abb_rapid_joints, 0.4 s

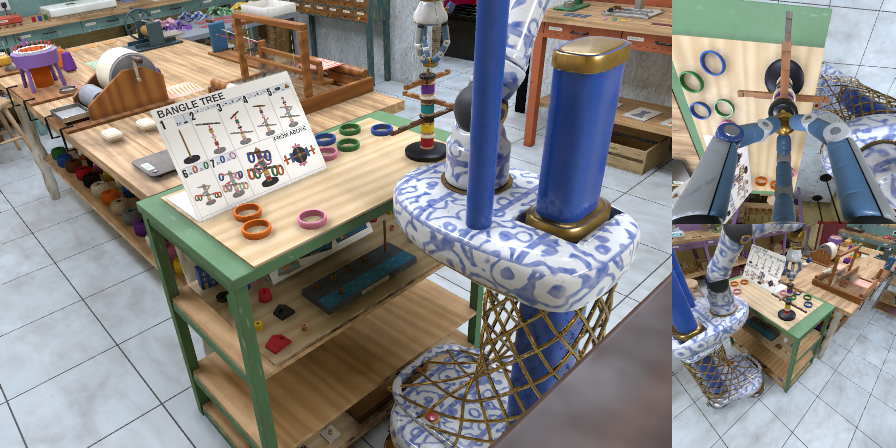R joints 97 38 93 99 -38 84 -153, 400 -224 1148, 1 1 -100, -90 44 0, 14, tips 0 -13 146, 14 8 147, -15 8 147. Torso joints 578. Base. Camera -629 960 1560, 67 -53 -51, -65 -76 -7
MoveAbsJ [96.6,38.4,92.7,99.4,-38.0,83.6,-152.7], vmax, fine, tool0;
g_MoveTo 14.2;
Set_thumb [0.0,-12.9,145.7];
Set_index [13.7,7.6,146.9];
Set_middle [-14.5,8.1,146.8];
Set_torso [578.0];
Set_base [0.0,0.0,0.0];

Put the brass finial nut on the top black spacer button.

MoveAbsJ [97.1,39.1,92.0,102.3,-39.1,80.7,-152.0], vmax, fine, tool0;
g_MoveTo 0.1;
Set_thumb [0.0,-3.1,140.8];
Set_index [-0.3,-0.5,138.9];
Set_middle [-0.6,0.1,138.7];
Set_base [0.0,0.2,0.0];
